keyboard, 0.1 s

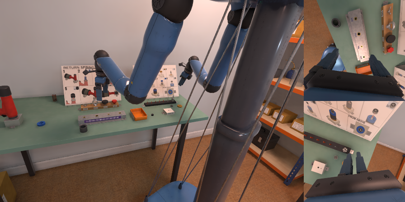R 277 429 1258, -23 93 30, 62 -10 78, 16. L -262 402 872, -5 100 6, 7 -5 100, 94. Base. Camera 603, 3 43 90, 100 -8 0

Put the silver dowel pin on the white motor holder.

R> a14 f11 s14 e1 j2
